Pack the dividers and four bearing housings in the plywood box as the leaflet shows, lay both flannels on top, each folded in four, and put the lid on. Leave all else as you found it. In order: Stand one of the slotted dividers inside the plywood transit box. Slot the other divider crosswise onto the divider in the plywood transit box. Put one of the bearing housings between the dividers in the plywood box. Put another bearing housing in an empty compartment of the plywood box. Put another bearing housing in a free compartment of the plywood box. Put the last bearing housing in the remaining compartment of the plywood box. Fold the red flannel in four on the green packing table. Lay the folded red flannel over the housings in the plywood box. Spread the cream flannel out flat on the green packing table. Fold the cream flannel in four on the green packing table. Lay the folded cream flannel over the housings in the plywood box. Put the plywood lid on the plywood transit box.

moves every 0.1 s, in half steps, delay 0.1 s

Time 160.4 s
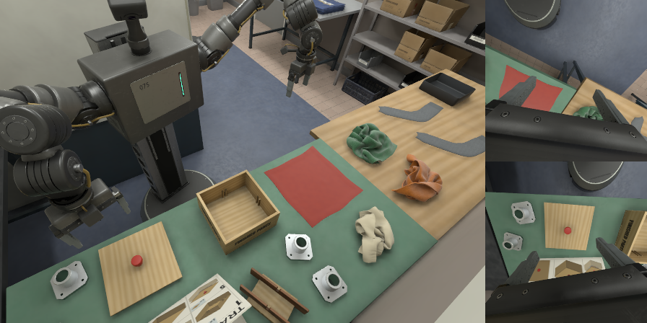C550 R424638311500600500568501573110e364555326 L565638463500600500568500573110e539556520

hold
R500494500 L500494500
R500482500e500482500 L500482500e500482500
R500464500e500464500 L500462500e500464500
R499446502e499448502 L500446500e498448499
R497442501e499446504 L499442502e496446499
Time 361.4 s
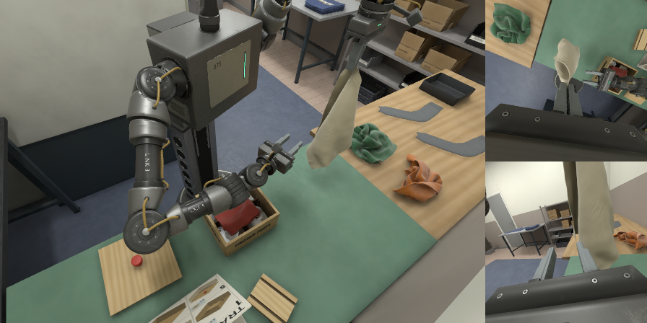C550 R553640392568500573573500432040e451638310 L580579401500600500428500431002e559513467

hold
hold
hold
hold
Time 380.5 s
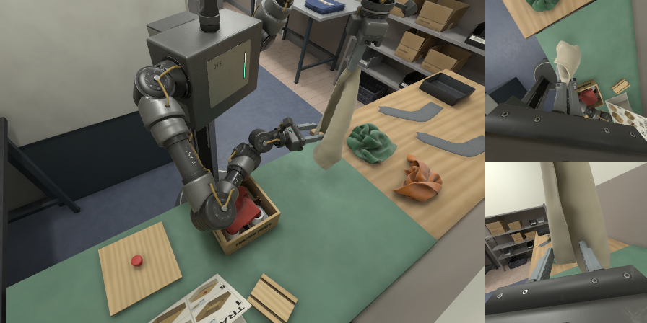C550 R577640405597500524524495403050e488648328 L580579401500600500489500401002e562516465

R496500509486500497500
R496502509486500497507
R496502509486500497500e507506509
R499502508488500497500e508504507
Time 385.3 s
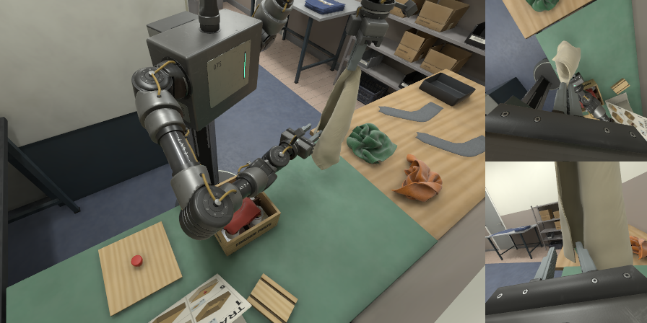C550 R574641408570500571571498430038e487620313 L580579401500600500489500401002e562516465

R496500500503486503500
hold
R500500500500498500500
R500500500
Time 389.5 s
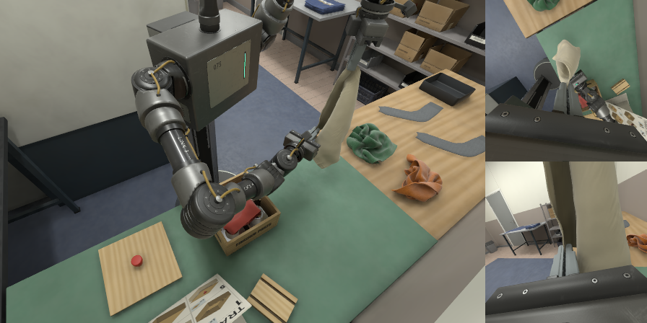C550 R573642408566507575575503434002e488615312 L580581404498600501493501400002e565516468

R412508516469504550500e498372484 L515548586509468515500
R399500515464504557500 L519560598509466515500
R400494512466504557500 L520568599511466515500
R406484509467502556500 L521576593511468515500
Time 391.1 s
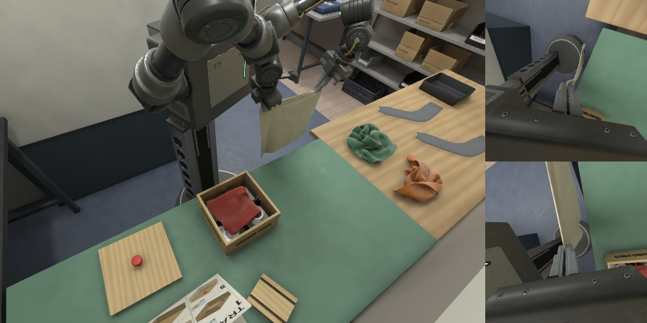C550 R528629419509593535550525417002e492527351 L580629452464593507551526418002e605547510

hold
hold
hold
hold
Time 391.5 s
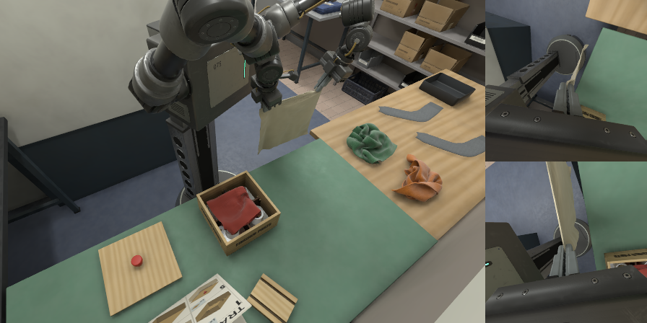C550 R528629419509593534551525417002e492527352 L580629452464593507551526418002e605548510

hold
hold
hold
hold
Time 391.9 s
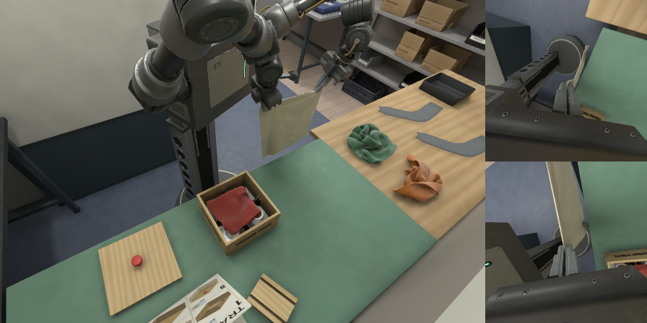C550 R528629419509593534551525417002e492527352 L580629451464593507551526418002e605548510

hold
hold
hold
hold
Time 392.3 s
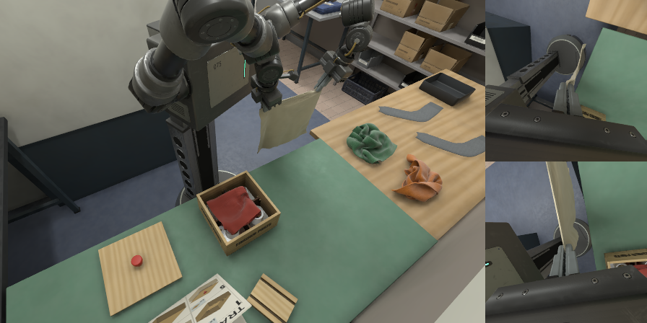C550 R528629419509593534551525417002e492527352 L580629452464593507551526418002e605548510

hold
hold
hold
hold
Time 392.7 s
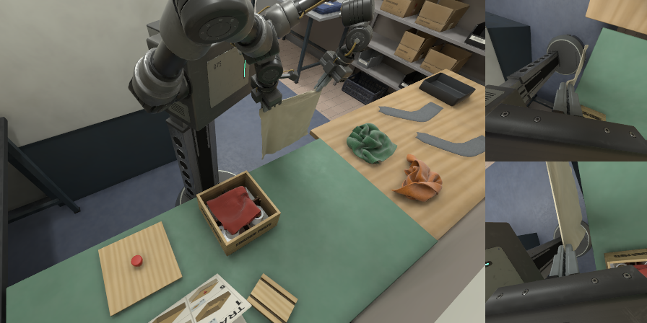C550 R528629419509593534551525417002e492527352 L580629452464593507551526418002e605548510

hold
hold
hold
hold
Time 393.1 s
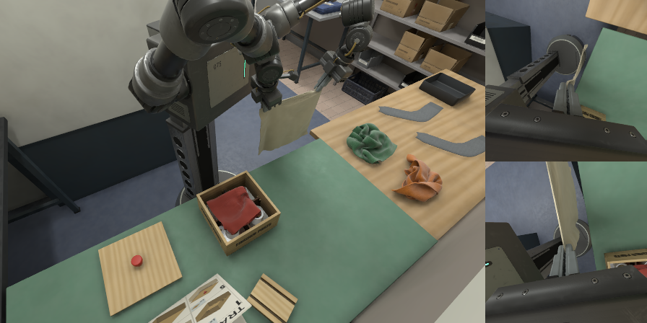C550 R528629419509593534551525417002e492527352 L580629452464593507551526418002e605548510

hold
hold
hold
hold
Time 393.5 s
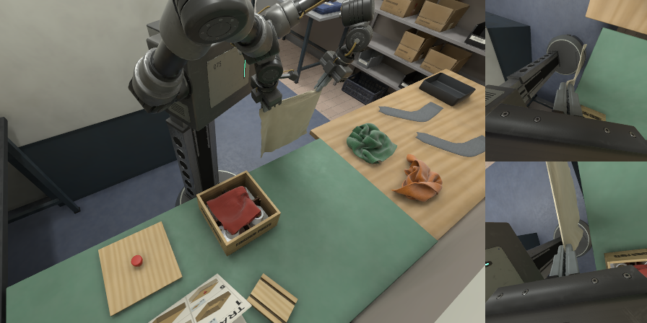C550 R528629419509593534551525417002e492527352 L580629452464593507551526418002e605548510

hold
hold
hold
hold
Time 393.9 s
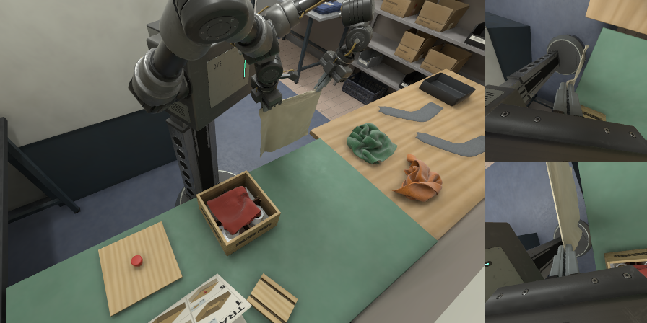C550 R528629419509593534551525417002e492527352 L580629452464593507551526418002e605548510

hold
hold
hold
hold
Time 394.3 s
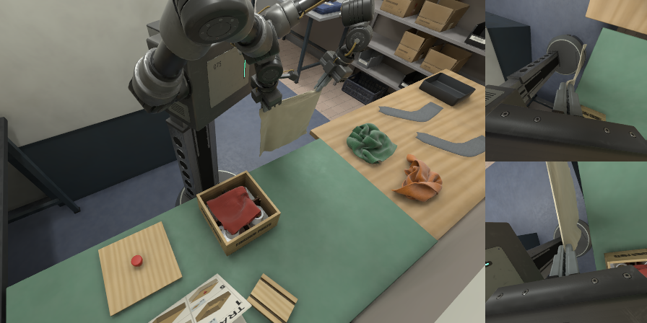C550 R528629419509593534551525417002e492527352 L580629452464593507551526418002e605548510

hold
hold
hold
hold
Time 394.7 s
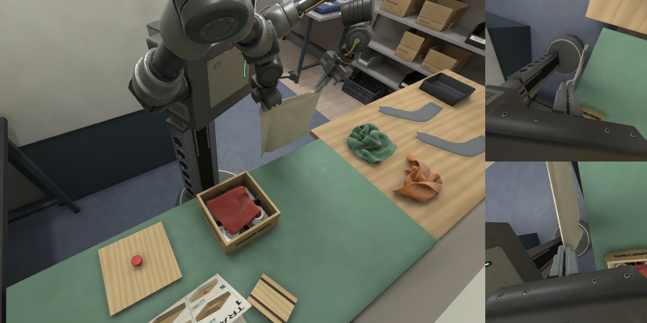C550 R528629419509593534551525417002e492527352 L580629452464593507551526418002e605548510

R498520499 L503518499
R499544497 L503540499
R501578496 L505574498
R505600493e573568495 L509598495
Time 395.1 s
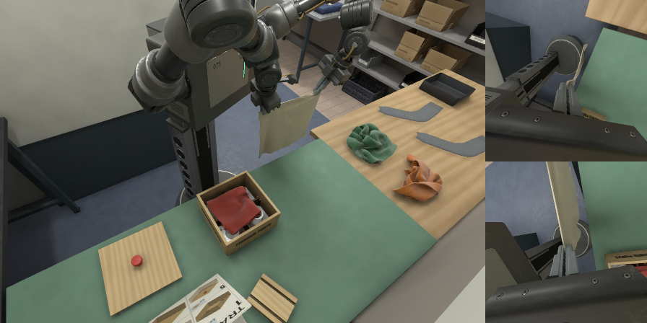C550 R528635419509594534551525418002e497531351 L580635451464593507551526418002e607551508

R508616490e581586492 L512616487
R513618479e573594484 L515618478
R521614463e559598472 L524612462499500497500
R530606447497500497500 L533604446497500497500
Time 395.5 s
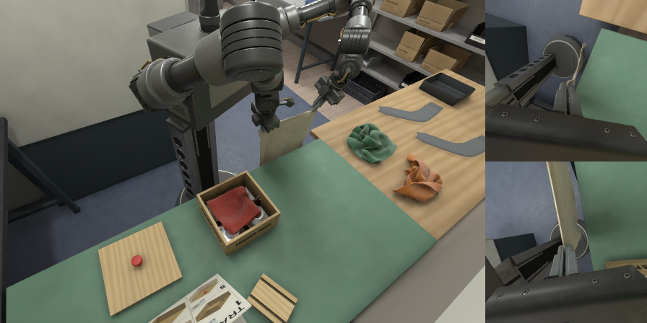C550 R530654416509594534551526418002e509543350 L582654449464593508551526418002e612561502

R541594430495500496500 L544592427495500496500
R548580418493500495500e501590434 L553580418494500493500
R555570408493500495500e485596420 L559570407492500493500e508560421
R556564404493500495500e479592425 L561562404492502493500e502558421
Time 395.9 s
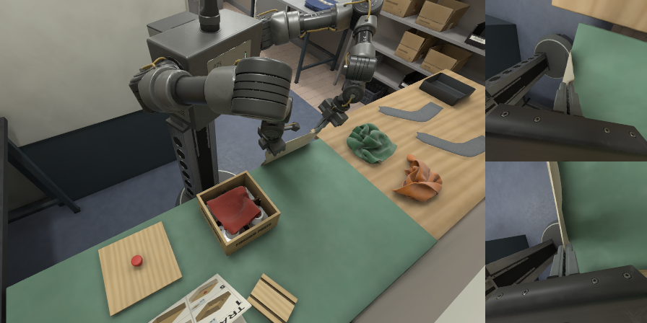C550 R539672402511594531551522417002e513564338 L591672434466594505552523417002e616575486

R560560399493500495500e478574442 L562556400491502494500e497554417
R560554399491500494500e477568450 L562552400492500493500e488542413
R561548397490500494500 L563546398490500492500e480536410
R561542397489500491500 L564540394489500491500
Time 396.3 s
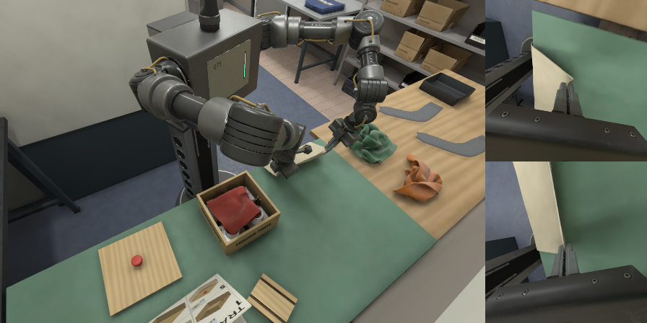C550 R549681386513595528552517416002e510574330 L601682418468595501552518416002e616582474

R564536394489500491500e483542474 L567532393487500490500
R563532398489502491500e487546478 L564528396487500490500
R554530410490502494500e494536487 L556528408489500491500
R544530423490500494500e500522496 L549526421490502492500
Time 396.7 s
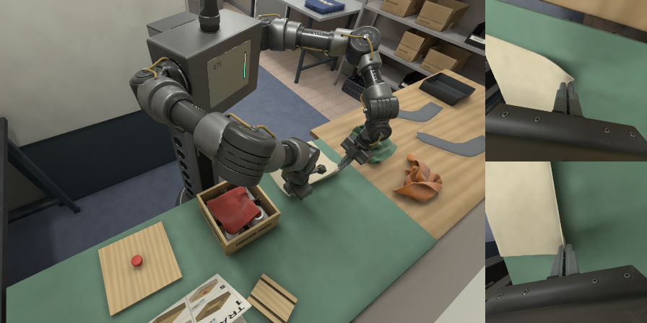C550 R560688367517596521552509415002e507583325 L612688400473596494553510416002e611589458

R536530437490500494500e500530496 L541528435490502492500
R533530446490500494500e498540495 L535528445490500494500e473550455
R525530458e500536496 L525528458491500494500
R519526469493500495500e501526498 L518526471493500495500
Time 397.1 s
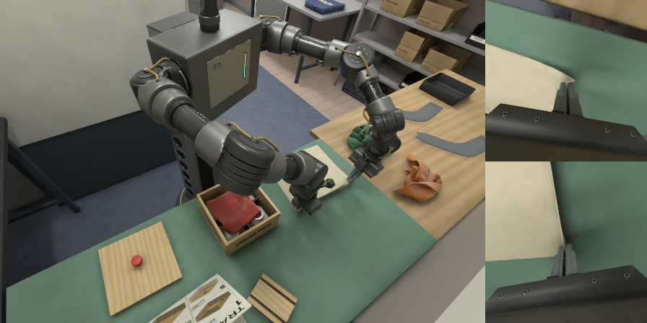C550 R567693355521597516553503415002e507589324 L620693388476596489552503415002e605597446

R509516484 L511516483
R503506493
hold
hold
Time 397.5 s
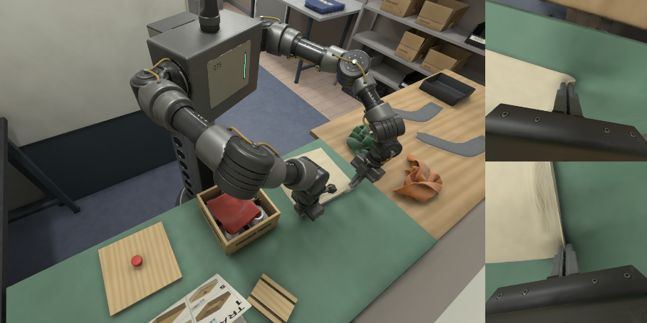C550 R569696352522597514553500415002e507592324 L621696385478597487552500415002e602602443

hold
R500502500499500502526 L500500500500500500526
L500500500
hold
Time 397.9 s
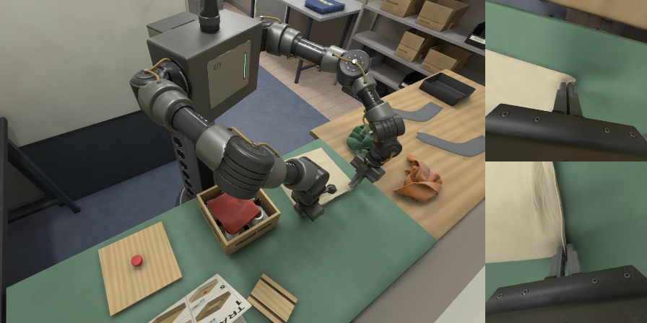C550 R569696352522597513553500415021e508592324 L622696385478597487552500415008e603602443

hold
hold
hold
R501488496 L503492493
R504470491 L510480480
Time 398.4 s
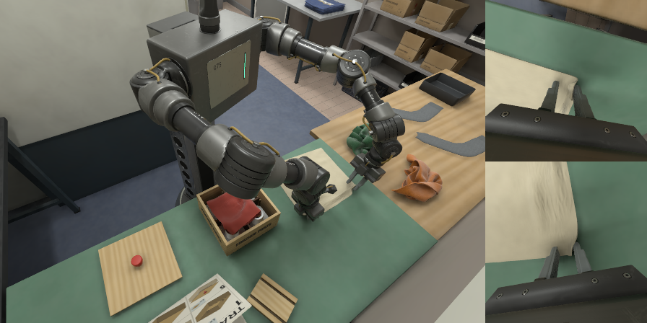C550 R569696352522597513553500415028e508592324 L622696385478597487552500415028e603602443

R505456487502508501528 L509470484502502494528
R503454493504524501500 L494466510507506488500
R501466503506542502500 L475474550513510479500
R497480512506554502500 L462482588515514474500e554450580
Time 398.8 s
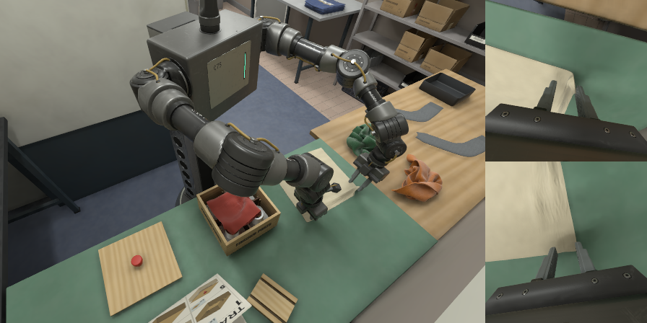C550 R570690350522597513548501412042e506588323 L622692383480597489551500414044e601599441

R496492516506562502500 L457498601513514473500e550466585
R493500517507564505500 L461512592512514477500e535480564
R493502517507566505500 L472528564509510484500e518498535
R493504519509566506500 L485534533
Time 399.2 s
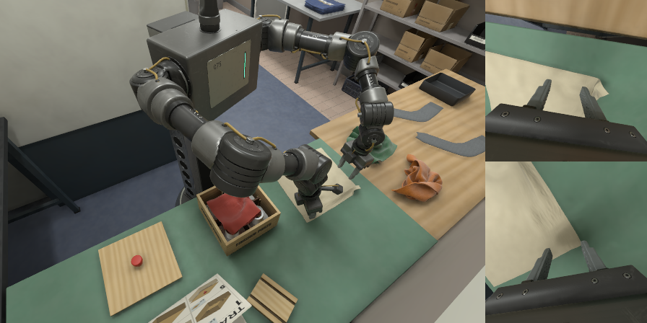C550 R569687353524597508512505401056e505589323 L615691399496600498544499410056e609591454

R491504518507566503500 L494530510
R493500519507564503500
R492502520507564503500 L500506500
R492502520507564505500e519510516
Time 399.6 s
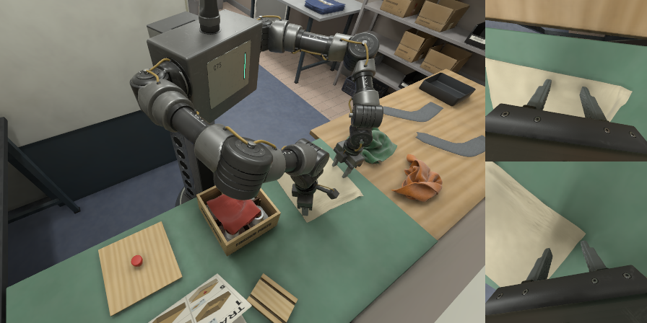C550 R568688356524597503470510405056e507591324 L613696404500600500542500409056e610594456

R490502520507566505500e517504516
R491500518507566505500
R491502518507566503500
R492502520507564503500 L500498500501500498500
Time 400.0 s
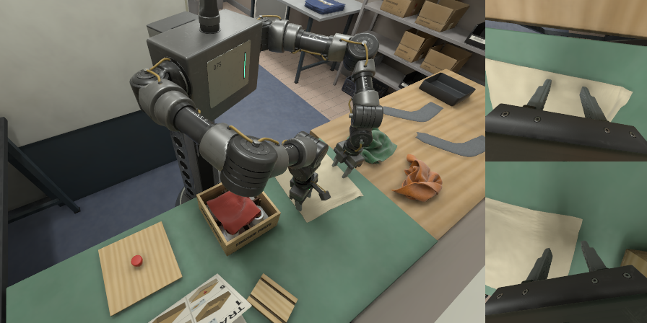C550 R566688360521598497430513430056e511594327 L613696404499600500542500409056e610594456

R490502520509564504500
R490502520509566506500
R490502520509566506500
R491502522507566505500
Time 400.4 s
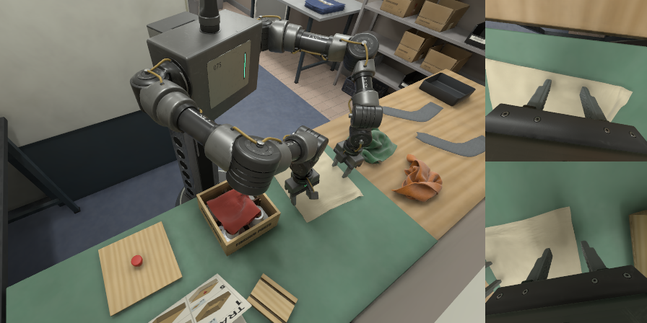C550 R564689364517598494407514465056e513596330 L613696404500600500542500409056e610594455

R489502522507566505500e519504518 L500500500
R489502522507566505500e521486523
R490502520507564505500e520486521
R490502520507564503500e515496517 Le500498500
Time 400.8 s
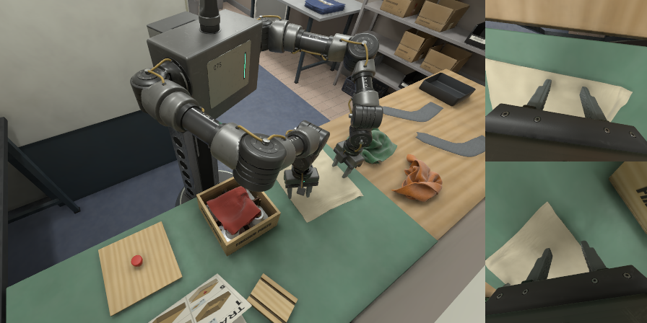C550 R562689368511599493401512507056e517595334 L613696404500600500542500409056e610593455

R489502522507566503500e513492516
R489502522507566503500e512492513
R491500522507564505500e513496516
R488502523509564506500e510496513 Le500500500
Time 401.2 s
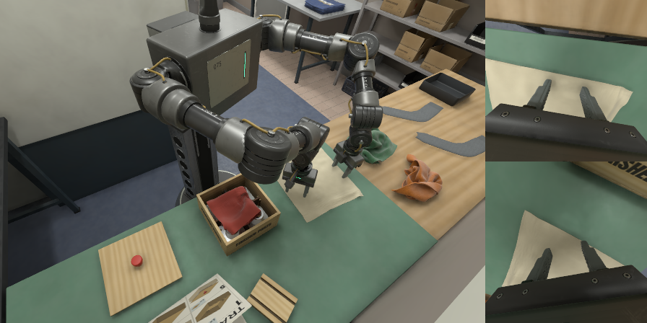C550 R560689372506600494413509548056e519595337 L613696403500600500542500409056e610593455

R491502522509564506500e509494510
R492504520507566503500
R493510519507562503500
R491516518506554502500
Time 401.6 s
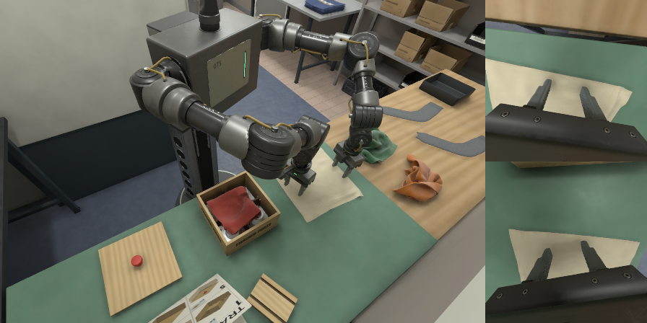C550 R559690375502600497435504576056e520595338 L613696404500600500542500409056e610593455

R493526512505538504500
R496532509
R499528504502506501500
R500516500
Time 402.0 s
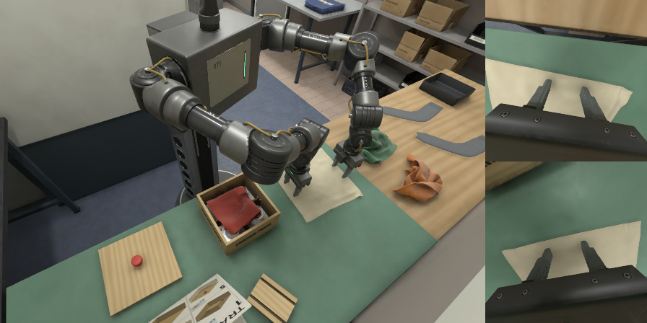C550 R558694378499600500458500591056e520600338 L613696403500600500542500409056e610593455

hold
R500500500
hold
hold
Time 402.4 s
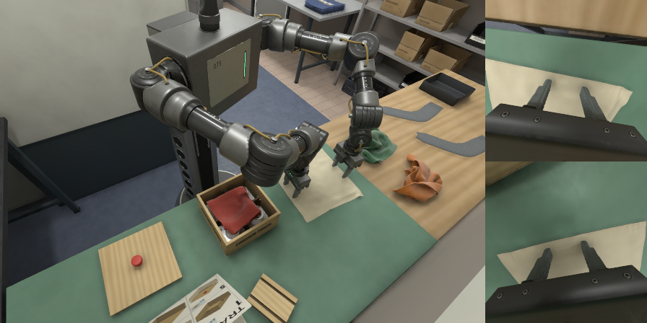C550 R558696378500600500458500591056e520602338 L613696404500600500542500409056e610593455

hold
R505500504500498500500 L492500503500498500500
R508500507500496500500 L487500506500496500500
R508504507 L489504506
R505508504 L494510504
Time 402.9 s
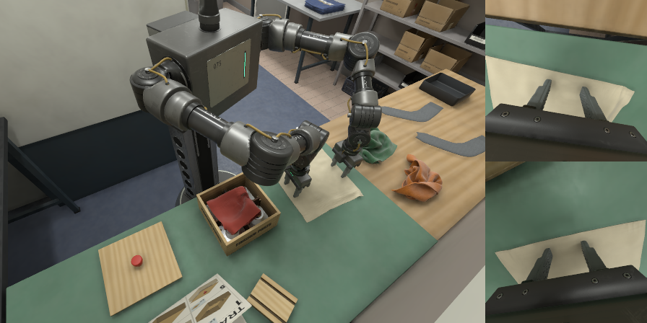C550 R559696379500600500457500590056e521602339 L612696404500600500543500410056e610593456

R501518503 L499518502
R500522500 L500524500
R498518499 L500518500
L500514500
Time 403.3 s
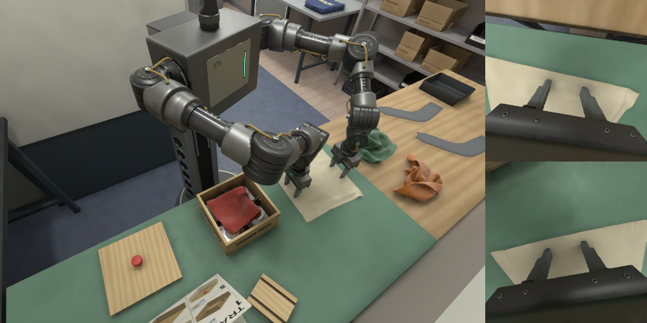C550 R559698379500600500457500590056e522603340 L612698405501600500543500410056e610595455

hold
hold
L500516500
R500518500500500500490 L500518500499500502490
R500518500500500500490 L500518500499500502490
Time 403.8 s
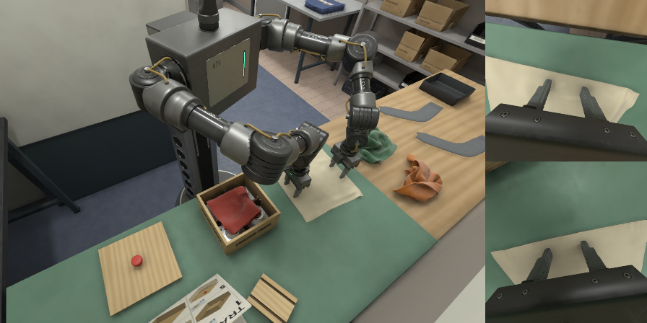C550 R559698379500600500457500590056e521603340 L612698405501600500543500410056e610595455

R498518499500500500490 L501520498499500502490
R499518497499500502490 L503520499499500502490
R500518496499500502490 L501520498499500502490
R502518494499500502490 L503520499499500502490
